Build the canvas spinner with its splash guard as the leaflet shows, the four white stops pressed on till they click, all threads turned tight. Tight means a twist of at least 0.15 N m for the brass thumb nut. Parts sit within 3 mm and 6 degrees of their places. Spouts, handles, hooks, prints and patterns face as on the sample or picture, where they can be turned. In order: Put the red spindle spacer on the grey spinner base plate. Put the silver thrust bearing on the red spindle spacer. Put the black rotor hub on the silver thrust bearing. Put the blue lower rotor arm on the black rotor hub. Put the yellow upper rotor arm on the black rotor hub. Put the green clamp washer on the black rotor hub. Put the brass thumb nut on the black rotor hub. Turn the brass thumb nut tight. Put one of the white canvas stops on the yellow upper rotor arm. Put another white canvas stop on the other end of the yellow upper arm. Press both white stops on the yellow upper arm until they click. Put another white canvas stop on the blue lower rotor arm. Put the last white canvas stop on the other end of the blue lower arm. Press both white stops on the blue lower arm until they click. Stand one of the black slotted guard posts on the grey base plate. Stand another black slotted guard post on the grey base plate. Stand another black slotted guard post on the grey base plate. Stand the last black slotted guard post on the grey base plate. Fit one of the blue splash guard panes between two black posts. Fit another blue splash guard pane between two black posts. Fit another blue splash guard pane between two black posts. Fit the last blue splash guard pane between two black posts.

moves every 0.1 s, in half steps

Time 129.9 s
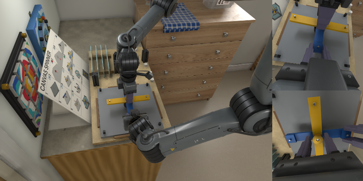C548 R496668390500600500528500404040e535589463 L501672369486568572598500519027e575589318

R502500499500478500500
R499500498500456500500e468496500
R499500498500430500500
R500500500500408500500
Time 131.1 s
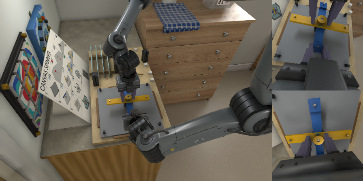C548 R496668390501600500596499528040e508581463 L501672369486568572598500519027e575589318

hold
R502500499500502500460
hold
hold
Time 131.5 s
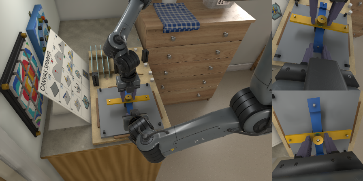C548 R496668390501600500596499527040e508581463 L501672369486568572598500519027e575589318

hold
hold
hold
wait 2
R499500498498518501500
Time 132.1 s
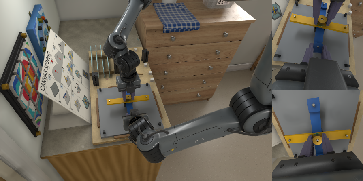C548 R496668390501600501596499527027e508582463 L501672369486568572598500519027e575589318

R499500498500540503500e514506502
R499500498501562502500
R497500500500578500500
R497500500501586502500
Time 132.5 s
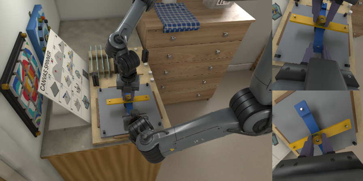C548 R496668390501600500599499485027e514584464 L500672369486568572598500519027e574589318

R497500500501588502500
R499500498501588502500
R497500500501584502500
R497500500501570502500
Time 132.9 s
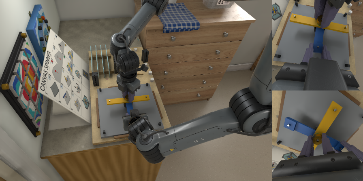C548 R496668390501600500575499434027e526588463 L500672369486568572598500519027e574589318

R497500500501550502500
R497500500501528502500
R497500500501512502500
hold
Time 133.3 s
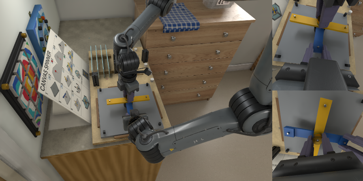C548 R496668390501600500553500415027e530589463 L500672369486568572598500518027e574589318

hold
R500500500500500500500 L500500500500500500500
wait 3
R500500500500500500515 L500500500500500500517
hold
hold
